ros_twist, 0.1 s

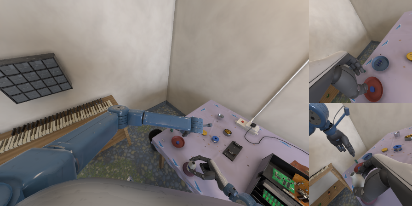R 428 -203 838, 18 89 -43, 98 -19 1, 38, tips 21 33 176, 34 92 178, 8 93 177, -14 61 80, -31 60 72. L 645 -132 894, 0 -1 -100, -92 -40 1, 43, tips 21 -34 176, 34 -98 178, 9 -99 178, -14 -57 94, -30 -55 85. Camera 140 9 1608, 75 12 -65, 15 -99 0

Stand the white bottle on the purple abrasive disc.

right_twist: {linear: {x: -0.005, y: 0.000, z: -0.004}, angular: {x: 0.00, y: 0.00, z: 0.00}}
right_gripper: {position: 0.023}
right_thumb: {thumb_x: 0.000, thumb_y: 0.000, thumb_z: 0.000}
right_index: {index_x: 0.000, index_y: 0.000, index_z: 0.000}
right_middle: {middle_x: 0.000, middle_y: 0.000, middle_z: 0.000}
right_ring: {ring_x: 0.000, ring_y: 0.000, ring_z: 0.000}
right_little: {little_x: 0.000, little_y: 0.000, little_z: 0.000}
left_twist: {linear: {x: -0.001, y: -0.001, z: 0.000}, angular: {x: 0.00, y: 0.00, z: 0.00}}
left_gripper: {position: 0.043}
left_thumb: {thumb_x: 0.000, thumb_y: 0.000, thumb_z: 0.000}
left_index: {index_x: 0.000, index_y: 0.000, index_z: 0.000}
left_middle: {middle_x: 0.000, middle_y: 0.000, middle_z: 0.000}
left_ring: {ring_x: 0.000, ring_y: 0.000, ring_z: 0.000}
left_little: {little_x: 0.000, little_y: 0.000, little_z: 0.000}
